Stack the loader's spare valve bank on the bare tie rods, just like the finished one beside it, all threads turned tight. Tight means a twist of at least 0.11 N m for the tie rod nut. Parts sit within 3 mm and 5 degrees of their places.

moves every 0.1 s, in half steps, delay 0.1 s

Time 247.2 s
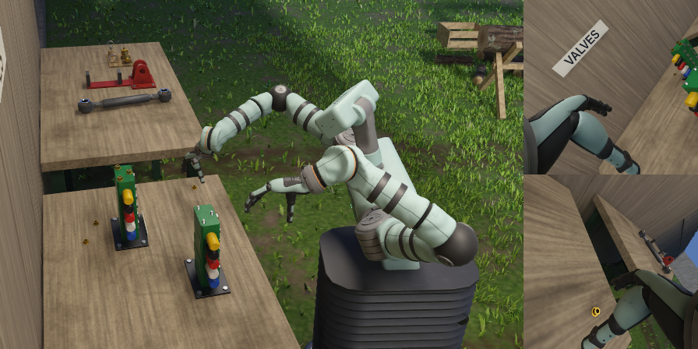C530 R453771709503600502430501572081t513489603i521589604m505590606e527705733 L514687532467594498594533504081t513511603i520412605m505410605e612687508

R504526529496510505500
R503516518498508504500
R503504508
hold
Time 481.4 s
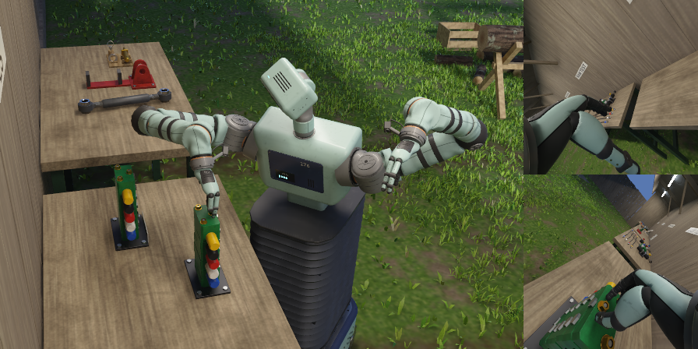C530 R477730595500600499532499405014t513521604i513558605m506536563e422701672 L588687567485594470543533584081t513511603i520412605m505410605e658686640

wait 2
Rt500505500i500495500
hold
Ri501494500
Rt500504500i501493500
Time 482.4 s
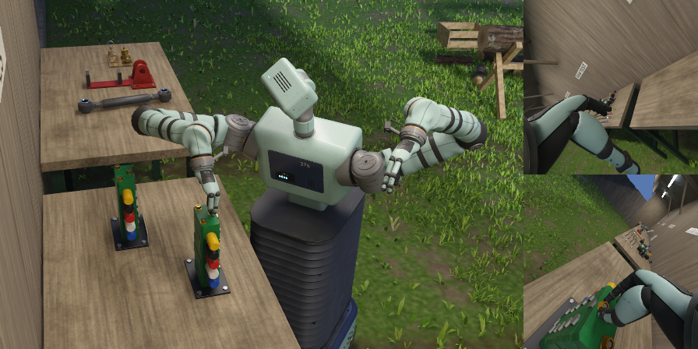C530 R477730595500600499532499405004t513527605i513551606m506536563e422701672 L588687567485594470543533584081t513511603i520412605m505410605e658686640

Rt503526488i506472485m500500497
Rt504529485i507470482
Rt503530485i506470483m500500497
Rm500500497
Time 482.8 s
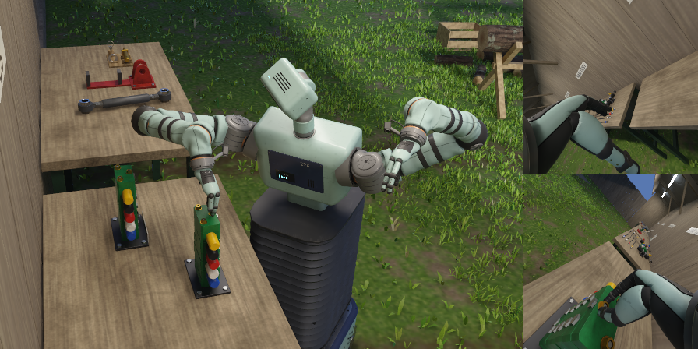C530 R477730595500600499532499405001t513529604i513548605m506536560e422701672 L588687567485594470543533584081t513511603i520412605m505410605e658686640

hold
Rm500500497
hold
hold
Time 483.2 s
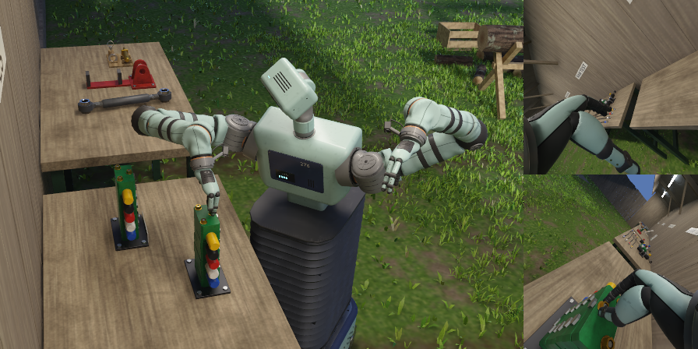C530 R477730595500600499532499405001t512529604i514548605m506536557e422701672 L588687567485594470543533584081t513511603i520412605m505410605e658686641

R498498504500510500500t505529485m500500498
R498498504500520500500
R499498502500526500500
R499498502500530500500m500501498
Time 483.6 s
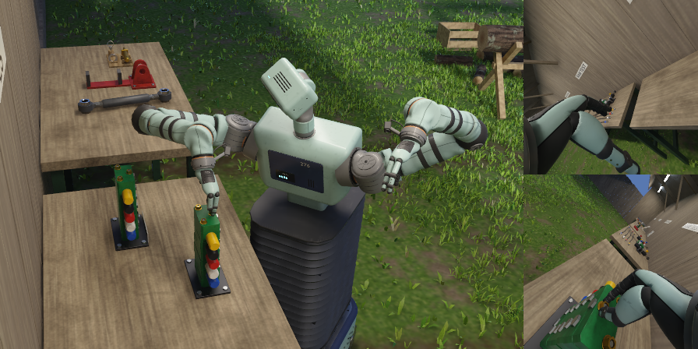C530 R477730595500600499525499403000t511529604i514548605m506537555e423700672 L588687567485594470543533584081t513511603i520412605m505410605e658686641

R498498504500532500500
R498498504500534500500
R497498503500536500500t509529486
R497498503500536500500
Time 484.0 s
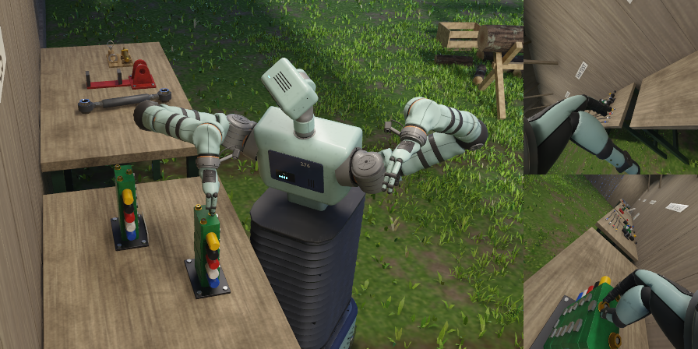C530 R477730595500600499501499400001t509529604i514547605m506538553e425696671 L589687567485594470543533584081t513511603i520412605m505410605e658686640

R498498504500536500500
R498498504500534500500
R498498504500534500500t510529485
R498498504502534501500
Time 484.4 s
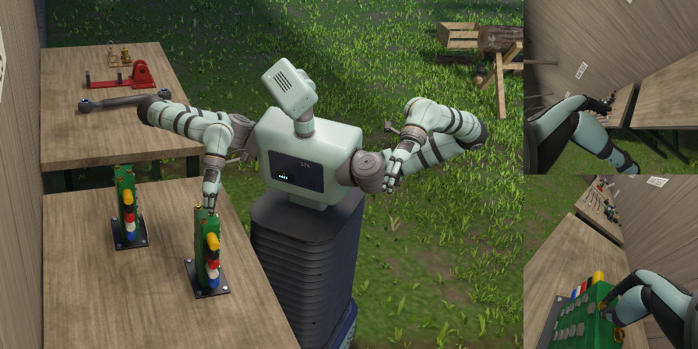C530 R477730595500600499474499404001t510529604i514547605m506538553e428691669 L588687567485594470543533584081t513511603i520412605m505410605e658686640

R498498504502532501500
R500498504500528500500
R500498504500526500500
R500498504500524500500
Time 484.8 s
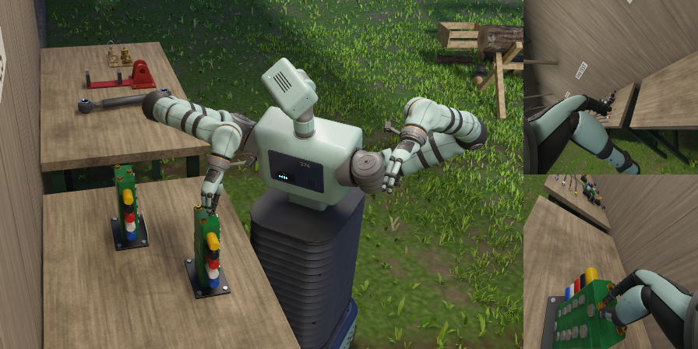C530 R477730595500600500451500413001t511529604i514547605m506538553e433685666 L588687567485594470543533584081t513511603i520412605m505410605e658686640

R500498504500520500500
R500498504500518500500
R500498504500516500500
R500498504500512500500t510530484i505471483
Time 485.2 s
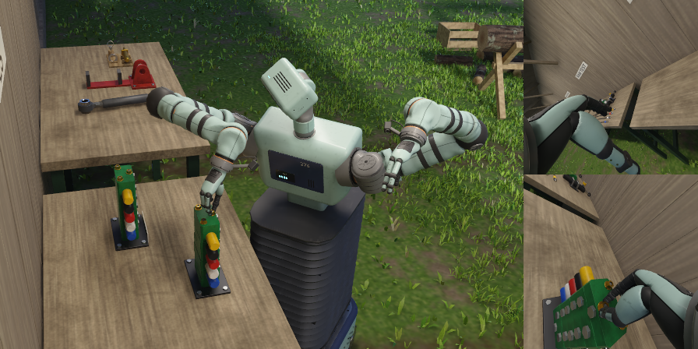C530 R477730595500600499438499422001t511529604i514547605m506538553e436682665 L588687567485594470543533584081t513511603i520412605m505410605e658686641

R498500504500508500500
hold
hold
Rt512529484
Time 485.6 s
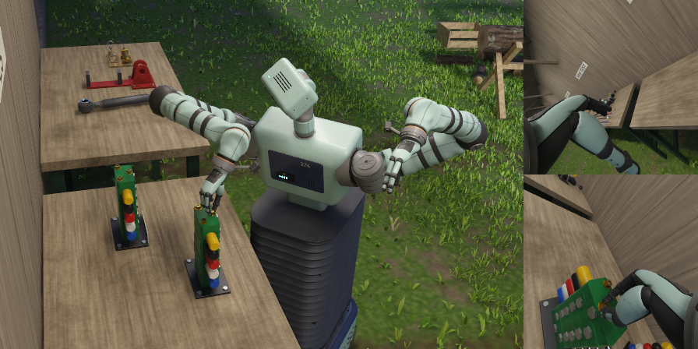C530 R477730595499600499433499426001t510529604i514548605m506538553e438680664 L589687567485594470543533584081t513511603i520412605m505410605e658686641

hold
hold
hold
R500498504500512500500
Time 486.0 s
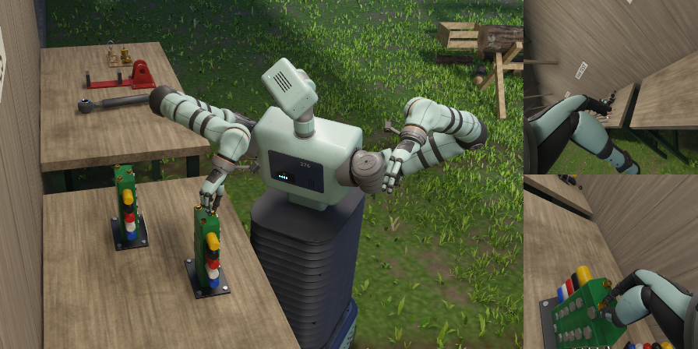C530 R477730595499600499433499426001t511529604i514547605m506538553e438680664 L588687567485594470543533584081t513511603i520412605m505410605e658686640

R500498504500522500500
R501498503503528499500
R501498503501532498500
R500498504500532500500t513530485i506472484
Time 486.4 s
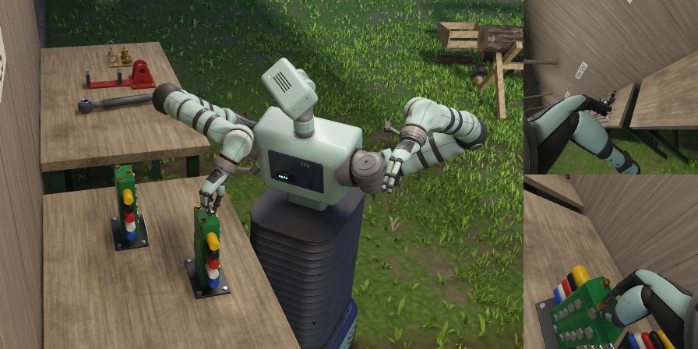C530 R477730595499600500423499436001t511529604i515547605m506538553e442677662 L588687567485594470543533584081t513511603i520412605m505410605e658686640

R500498504500530500500
R500500504500526500500
R500500504501522498500
R500498504501516498500t515531484i506473485
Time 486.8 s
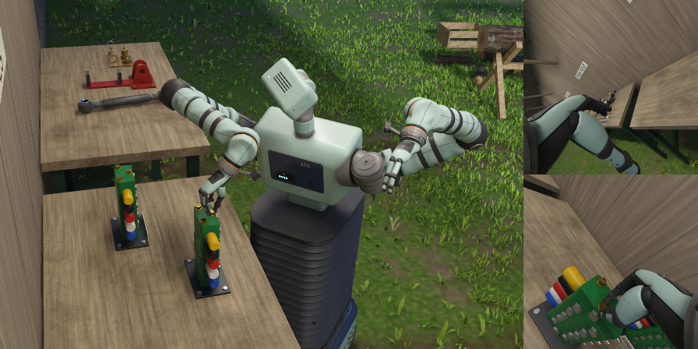C530 R477730595499600499411499454001t509529604i514547605m506538553e448673660 L588687567485594470543533584081t513511603i520412605m505410605e658686641

R499500506500512500500
hold
Rt517531483
hold
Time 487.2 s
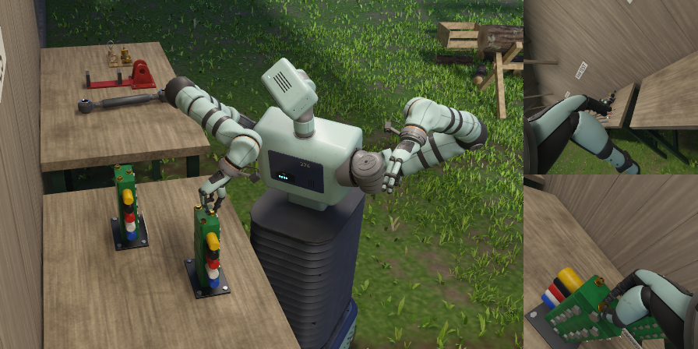C530 R477730595499600499407499462001t508529604i514547605m506538553e451671659 L588687567485594470543533584081t513511603i520412605m505410605e658686641

hold
R500498504503488499500t516526487i504478489
R500498504503478499500t515522491i503481492
R500500504500472500500t513519493i502484493
R500500504500470500500t511517494i502485494
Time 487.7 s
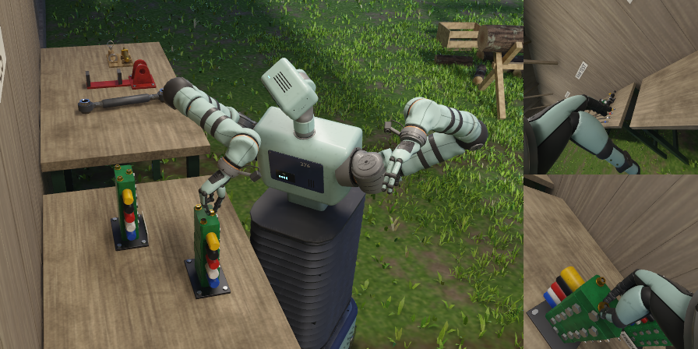C530 R477730595499600500411499455002t510528604i514547605m506538553e448672660 L588687567485594470543533584081t513511603i520412605m505410605e658686641

R500500504501474498500t509515495i502486495
R500500504501480498500t508514495i502487495
R500500504501488498500t507513496i502488496
hold
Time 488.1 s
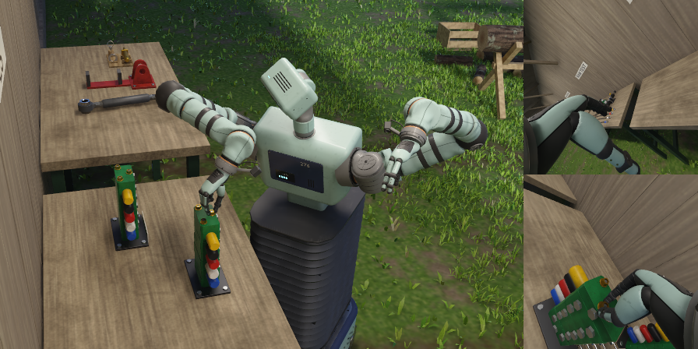C530 R477730595499600500421499439003t513528604i513548606m506538553e443676662 L588687567485594470543533584081t513511603i520412605m505410605e658686641

R501500503t506512496
R501500503500500500500i502489496
Rt504509498i501491497
Rt501503499i500497499
Rt500499500i500501500
Rt500499500
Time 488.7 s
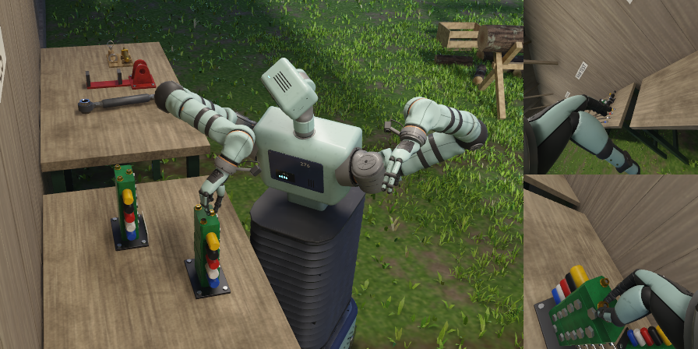C530 R477730595499600500422499437003t514527605i513549606m506538553e442676662 L588687567485594470543533584081t513511603i520412605m505410605e658686640

Rt500498500i500502500
Rt500498500i499503500
Rt500495500i499508500m500500501
Rt500494500i499511499m500500502
Rt499496500i499511499m500499506
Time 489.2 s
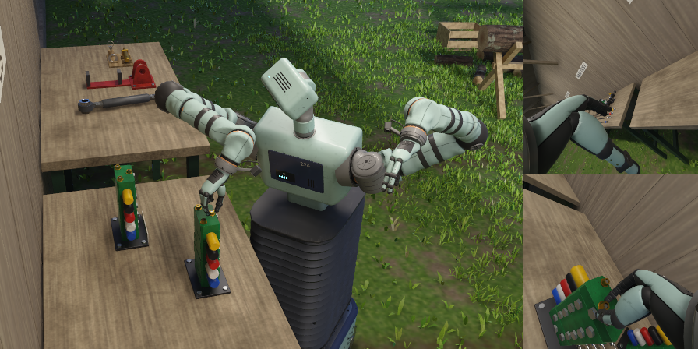C530 R477730595499600500422499437010t513523605i513553605m506538553e443676662 L588687567485594470543533584081t513511603i520412605m505410605e658686640

Ri499509499m500499504
Ri500505500m500500505
Rm499500505
Ri500500501
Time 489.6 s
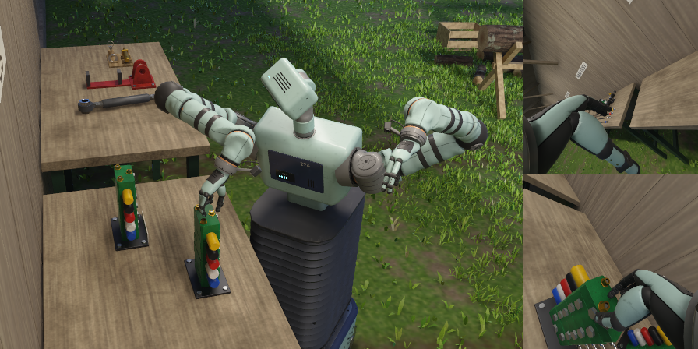C530 R477730595499600500422499437017t513520605i512563604m506537559e442676662 L588687567485594470543533584081t513511603i520412605m505410605e658686640

Ri500499501
Ri500498501m500500501
Ri500497500
Ri500496500
Ri500496500
Ri501495500
R500496504i501495499
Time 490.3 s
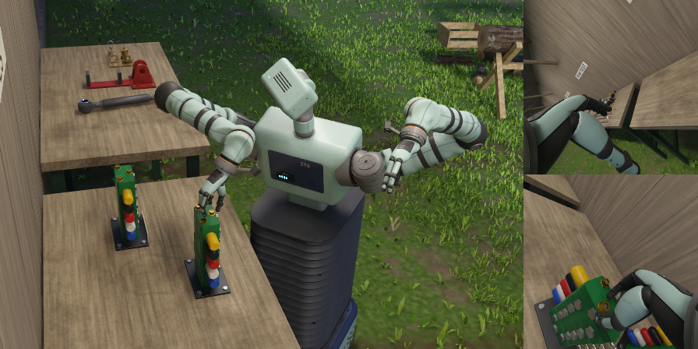C530 R477730595499600500422499437016t513520605i512561606m505536562e442676662 L588687567485594470543533584081t513511603i520412605m505410605e658686640

R500482504
R499470502500498500500
R498476499500488500500i499501500
R496490498500478500500
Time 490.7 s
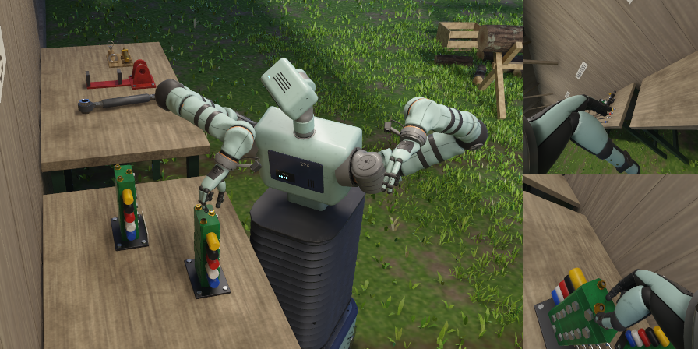C530 R477726595499600500423499436014t513520605i513557605m505536562e443675663 L588687567485594470543533584081t513511603i520412605m505410605e658686640

R495498498500470500500
R493498495498466499500
R493498495498466499500
R495498496500464500500
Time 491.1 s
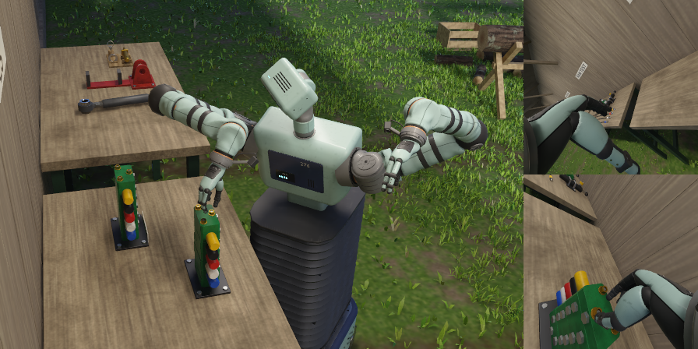C530 R476726593499600500440499420015t513520605i512558605m505536562e437680665 L588687567485594470543533584081t513511603i520412605m505410605e658686640

R496498494501464498500
R496498494501464498500
R496498494500464500500
R495498496500464500500
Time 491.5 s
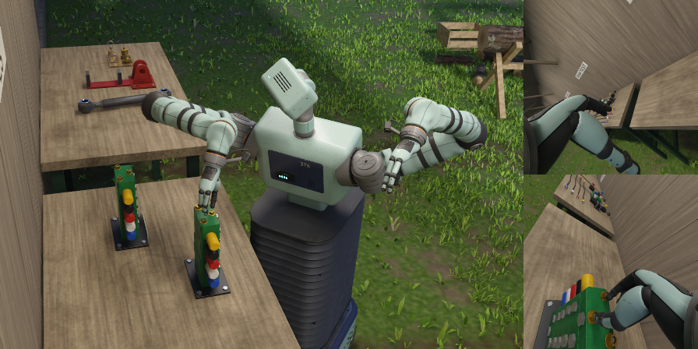C530 R476726592500600500465500406015t513520605i512558605m505536562e432687667 L588687567485594470543533584081t513511603i520412605m505410605e658686641

R495496496500466500500
R498498495500464500500
R496498494501464498500
R495498496499464497500
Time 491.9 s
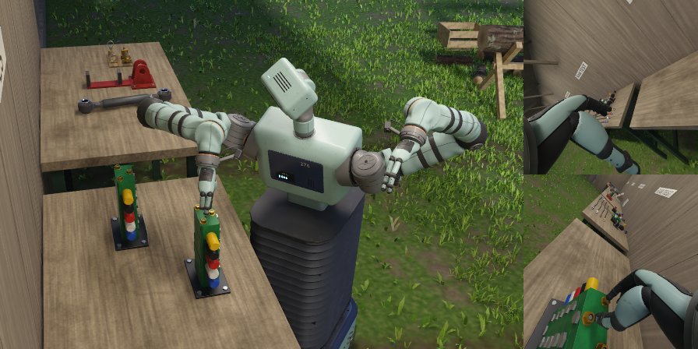C530 R475726590499600500491500400015t513520605i512558605m505536562e428692668 L588687567485594470543533584081t513511603i520412605m505410605e658686641

R495498496498464499500
R496498494500464500500
R496498494500464500500
R496498494500464500500
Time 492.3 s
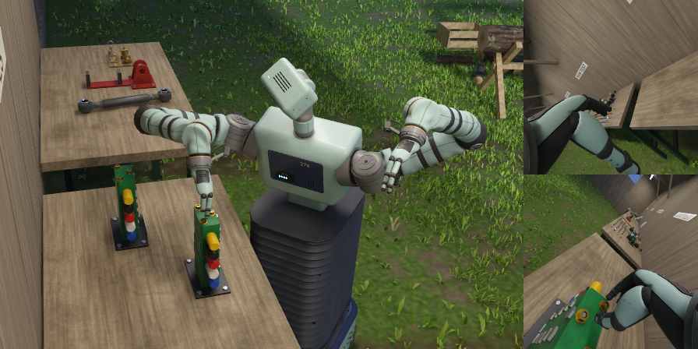C530 R474726588500600500519500402015t513520605i512558605m505536562e425698668 L588687567485594470543533584081t513511603i520412605m505410605e658686641

R496496494500464500500
R496498494500466500500
R497498497500468500500
R497498497500468500500
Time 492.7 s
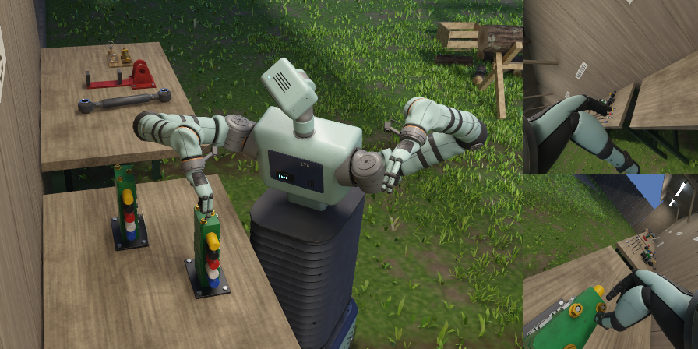C530 R473726586500600500544500410015t513520605i512558605m505536562e425703666 L588687567485594470543533584081t513511603i520412605m505410605e658686641

R497498497500472500500
R499498497500478500500
R500502500500486500500
R497506501500492500500
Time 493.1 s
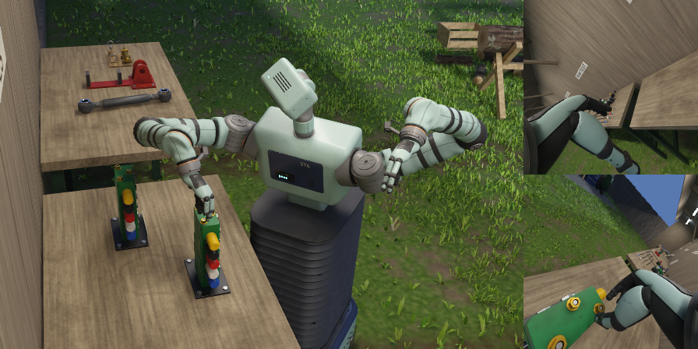C530 R473726585500600500560500420015t513520605i512558605m505536562e425706664 L588687567485594470543533584081t513511603i520412605m505410605e658686641

R499504502500496500500
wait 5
R500496504
hold
hold
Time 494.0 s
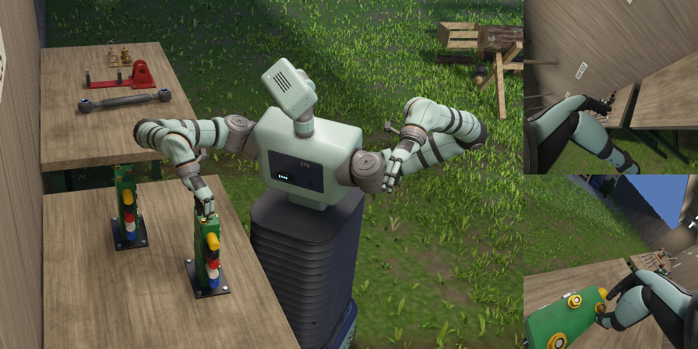C530 R473727585500600501562500422015t513520605i512558605m505536562e425707663 L588687567485594470543533584081t513511603i520412605m505410605e658686641

hold
R499498502500492500500t500501500
R499500502500482500500
R499502502498476499500
R499504502498472499500
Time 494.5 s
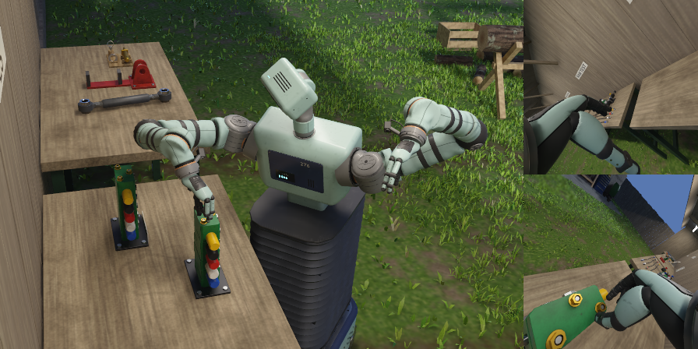C530 R473728585500600501567500426014t513520605i512558605m505536562e425708662 L588687567485594470543533584081t513511603i520412605m505410605e658686641

R499504502500470500500
R501504503500472500500
R501502503500476500500
R499502502500480500500
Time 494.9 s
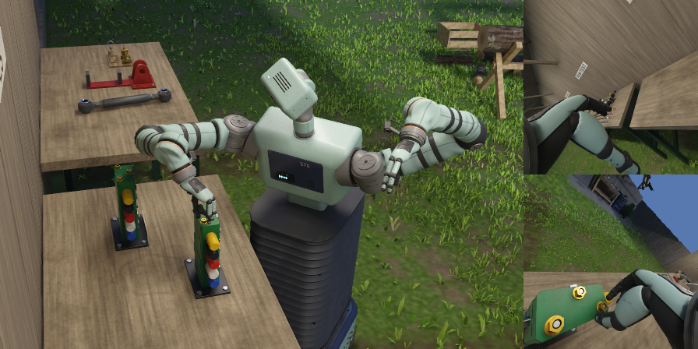C530 R473729585500600500582500442014t513521605i512558605m505536562e427711659 L588687567485594470543533584081t513511603i520412605m505410605e658686641

R499500502500484500500
R501500503500488500500
R501498503
R500496504500498500500
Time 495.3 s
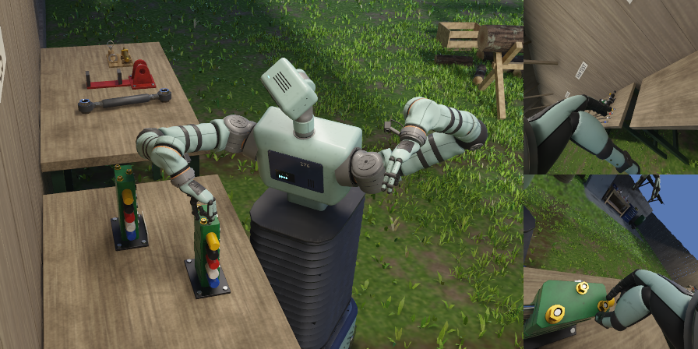C530 R473730585500600500588500453014t513521605i512558605m505536562e428712657 L588687567485594470543533584081t513511603i520412605m505410605e658686641

hold
R499498502
R499498502
R499498502497500501500
hold
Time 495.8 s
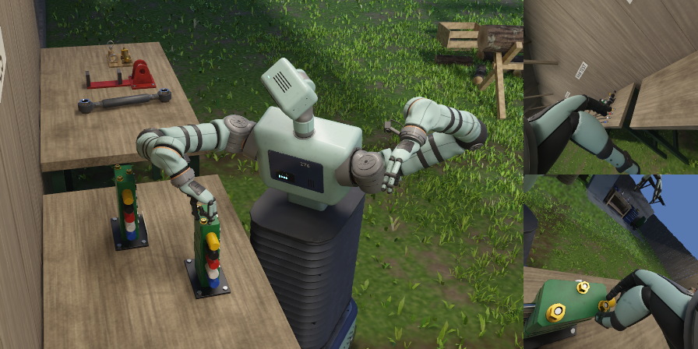C530 R472730585500600500589500454014t513521605i512558605m505536562e428712657 L588687567485594470543533584081t513511603i520412605m505410605e658686641

hold
hold
Rt500505500i500496500
hold
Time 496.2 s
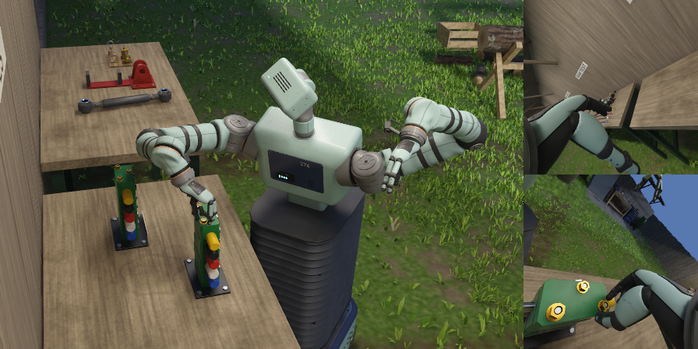C530 R472730585500600499589500454014t513521605i512558605m505536562e428712657 L588687567485594470543533584081t513511603i520412605m505410605e658686641

Rt500505500i500496500
Rt500505500i500496500
Rt500505500i500496500
Rt500506500i500496500
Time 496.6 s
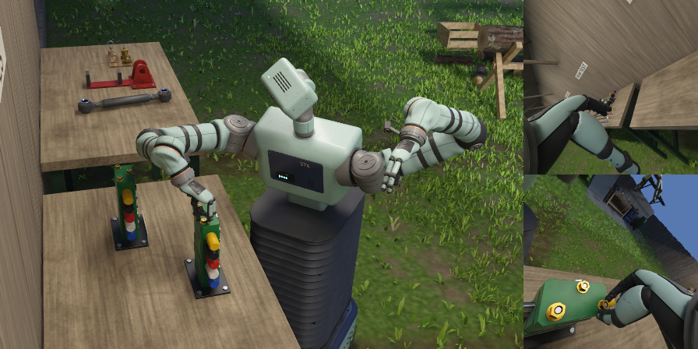C530 R472730585500600499589500454007t512525605i513553605m505536562e428712657 L588687567485594470543533584081t513511603i520412605m505410605e658686641

Rt501507499i501495500
Rt502508497i501494498
Rt503520492i503483493m500500498
Rt505530486i505474486m500500497
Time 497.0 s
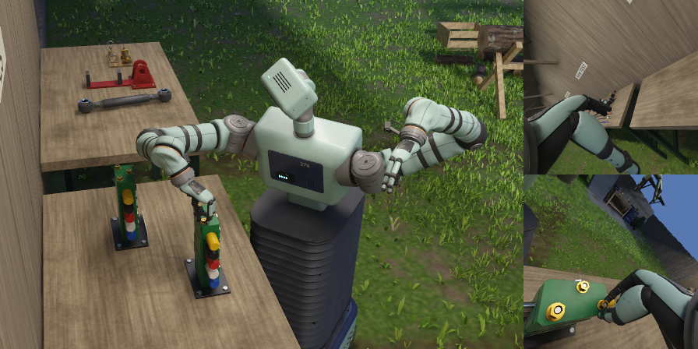C530 R472730585500600499589500454003t512528605i513551605m505536562e428712657 L588687567485594470543533584081t513511603i520412605m505410605e658686641

R500498504t504527487
Rt502519492i503482492m500500497
Rt502512496i502488496
Rm500500497
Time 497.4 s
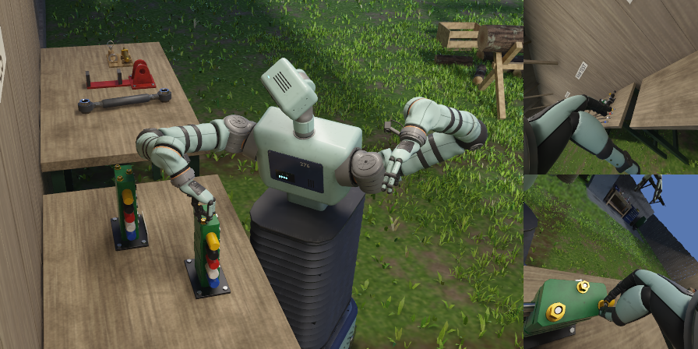C530 R472730585500600499589500454001t511530604i513550605m505537558e428712657 L588687567485594470543533584081t513511603i520412605m505410605e658686641

hold
Rt503515495i502486495m500500497
Rt503518493i502483493
Ri503483492m500500498
Rt503513495i502488495m500500498
hold
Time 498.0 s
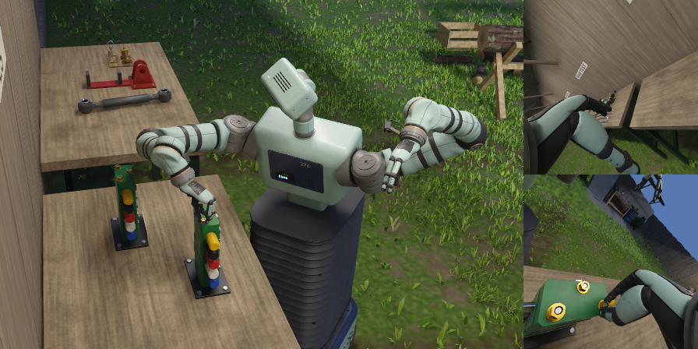C530 R472730585500600499589500454001t511530604i514550605m505537555e428712657 L588687567485594470543533584081t513511603i520412605m505410605e658686641

Rt504516494i502485494m500501498
Rt504513496i502488496
hold
Rt504516494i502485494
hold
Rt504514495i502487495
Rt504517493i502484493
Rt504519492i502482492
Rt504522490i503479490
Rt504515495i503486495
Rt504512496i502488496
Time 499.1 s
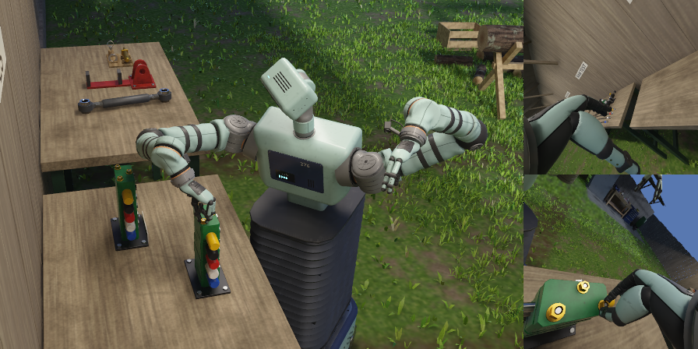C530 R472730585500600499589500454001t511530604i513550605m505538552e428712657 L588687567485594470543533584081t513511603i520412605m505410605e658686641

Rt504515494i501485494
Rt505519492i502482492
Rt504513496i502488496
hold
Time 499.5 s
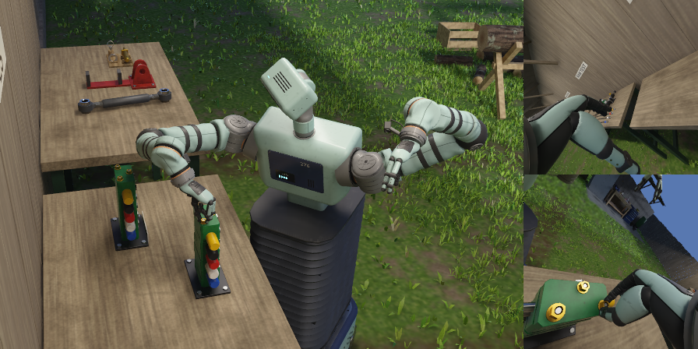C530 R472730585500600499589500454001t511530604i513550605m505538552e428712657 L588687567485594470543533584081t513511603i520412605m505410605e658686641

Rt504514495i502486495
Rt505518493i503483493
Rt504519492i503482492
Rt504513495i502488495
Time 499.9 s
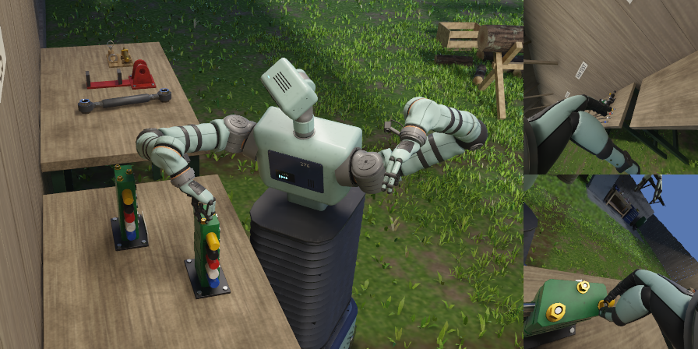C530 R472730585500600499589500454001t511530604i514550605m505538552e428712657 L588687567485594470543533584081t513511603i520412605m505410605e658686641

Rt504516494i501485494
Rt504513496i502488496
Rt504514495i502487495
Rt504513496i502488496
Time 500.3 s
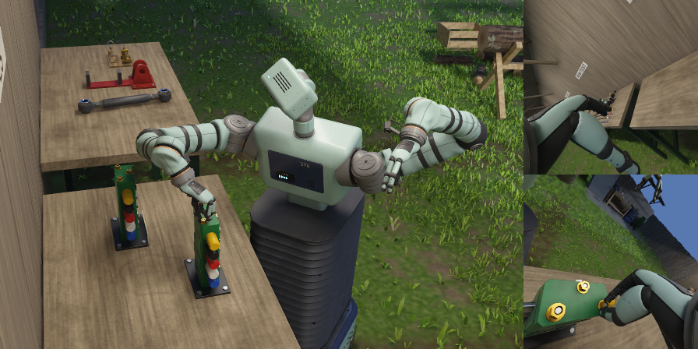C530 R472730585500600499589500454002t511530604i513550605m505538552e428712657 L588687567485594470543533584081t513511603i520412605m505410605e658686641

Rt504514495i502486495
Rt504513496i502488496
Ri502488495
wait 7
R501498503500510500500
R501498503500520500500
R500498504500526500500t505516494i503485495
R498498504500530500500t505520492i503483493
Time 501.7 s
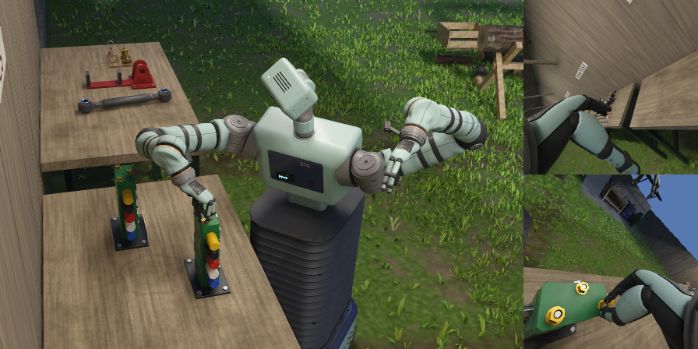C530 R472730585500600500585500448002t511529604i513550604m505538552e427712658 L588687567485594470543533584081t513511603i520412605m505410605e658686641

R499498502498532499500t506522490i504479490
R500498504498534499500t506525488i504477488
R501498503500536500500t506523490i504479490
R499498502500536500500t505519493i503483493
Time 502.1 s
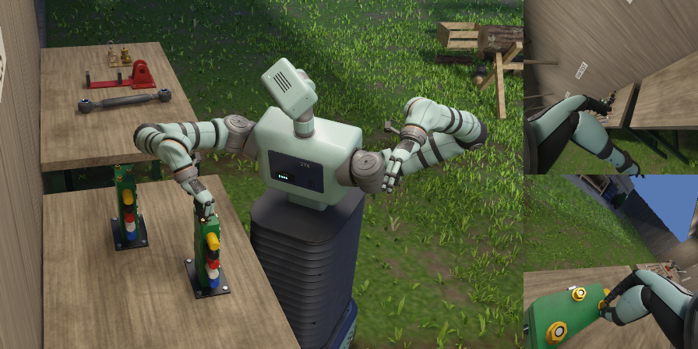C530 R472730585500600499570500429001t511530604i513549604m505538552e425710662 L588687567485594470543533584081t513511603i520412605m505410605e658686641

R501498503500536500500t506517493i503485493
R501498503500536500500t506519492i503483493
R499498502500534500500t506518493i503485494
R501498503500532500500t506519492i502483493
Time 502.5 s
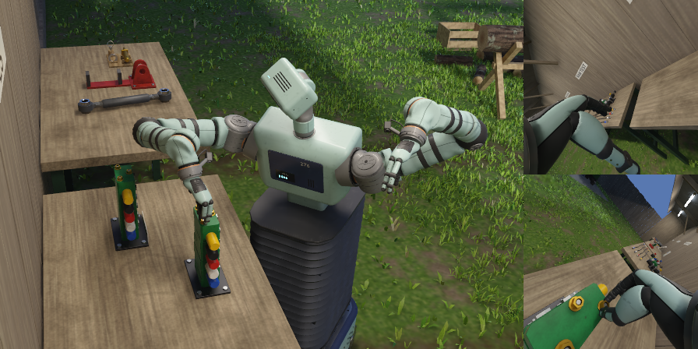C530 R472730585499600500548500412001t511530604i514549604m505538552e424706665 L588687567485594470543533584081t513511603i520412605m505410605e658686641

R501498503500532500500t506522490i502480490
R501498503500530500500t507525489i503477489
R499498502500526500500t509528486i505475487
R501498503500524500500t509525489i503478489
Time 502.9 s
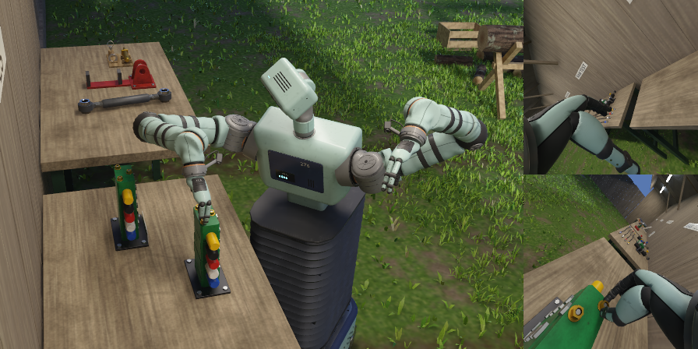C530 R472730585499600500526500403000t510530604i515549604m505538552e425703666 L588687567485594470543533584081t513511603i520412605m505410605e658686641

R498498504500522500500t510524489i503480490
R498498504500518500500t510525488i504479489
R498498504500514500500t511528486i505476488
R498498504500512500500t511529485i505475487
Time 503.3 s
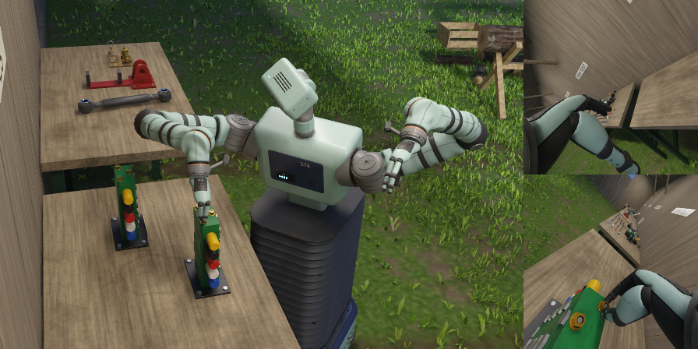C530 R473730585500600500510500400001t508530604i513549604m505538552e426700666 L589687567485594470543533584081t513511603i520412605m505410605e658686641

R498498504500508500500t512529485
R498498504500504500500
hold
R498498504500502500500
